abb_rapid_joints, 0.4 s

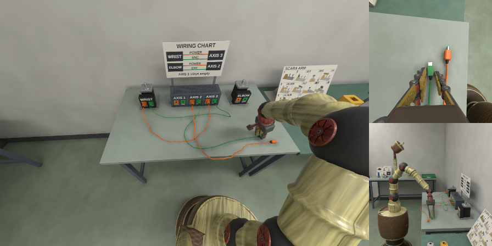R joints 7 3 29 101 -30 37 76, 575 -151 28, 18 -33 -93, -87 -48 0, 24. Torso joints 39. Camera 48 210 703, 58 16 -80, 26 -96 0
MoveAbsJ [7.1,3.0,29.1,101.1,-29.8,37.1,76.3], vmax, fine, tool0;
g_MoveTo 23.8;
Set_torso [39.1];

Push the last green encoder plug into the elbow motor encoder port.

MoveAbsJ [7.1,4.7,26.0,103.0,-30.1,36.8,76.8], vmax, fine, tool0;
g_MoveTo 0.0;
